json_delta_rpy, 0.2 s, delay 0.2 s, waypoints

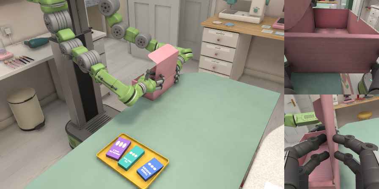R 638 -47 926, -5 99 -14, 98 3 -18, 9, tips 19 -15 144, 18 10 143, -18 12 144, -18 -12 144. L 568 122 837, -4 -98 -17, -100 4 1, 126, tips 18 80 141, 18 -78 141, -18 -77 143, -18 80 141. Base. Camera 1199 -888 1517, -51 64 -57, 79 61 -3

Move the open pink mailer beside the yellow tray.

{"right": {"position": {"x": -2.5, "y": -5.7, "z": 0.1}, "rotation": {"roll": -0.2, "pitch": -0.3, "yaw": -0.3}, "grip": 0.27, "thumb": {"thumb_x": 0.0, "thumb_y": -16.0, "thumb_z": 2.0}, "index": {"index_x": 0.0, "index_y": 16.0, "index_z": 3.0}, "middle": {"middle_x": 0.0, "middle_y": 18.0, "middle_z": 2.0}, "ring": {"ring_x": 0.0, "ring_y": -18.0, "ring_z": 2.0}}, "left": {"position": {"x": -0.4, "y": 0.0, "z": -0.3}, "rotation": {"roll": 0.2, "pitch": -0.1, "yaw": -0.2}, "thumb": {"thumb_x": 0.0, "thumb_y": -16.4, "thumb_z": 5.6}, "index": {"index_x": 0.0, "index_y": 31.0, "index_z": 7.9}, "middle": {"middle_x": 0.0, "middle_y": 35.0, "middle_z": 8.0}, "ring": {"ring_x": 0.0, "ring_y": -36.3, "ring_z": 8.4}}, "base": {"forward": 0.5, "left": 0.0, "turn_left": 0.0}}
